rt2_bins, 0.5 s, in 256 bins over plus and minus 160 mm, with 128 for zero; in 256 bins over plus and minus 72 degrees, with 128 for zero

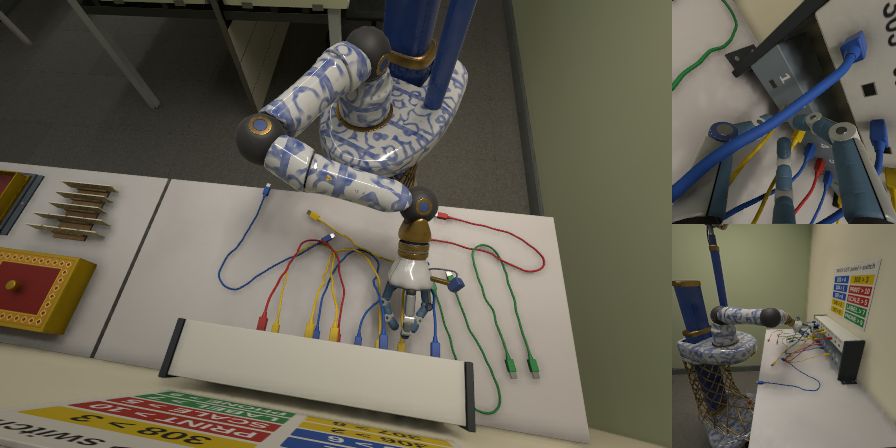R 507 376 899, 75 38 -55, 63 -67 40, 24, tips 0 -20 147, 17 10 146, -18 10 146. Base. Camera 629 330 1566, -32 -28 -90, -56 83 -5

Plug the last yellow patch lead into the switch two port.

0 78 97 169 140 142 162 212 128 128 128 128 128 128 128 128 128 128 128 128
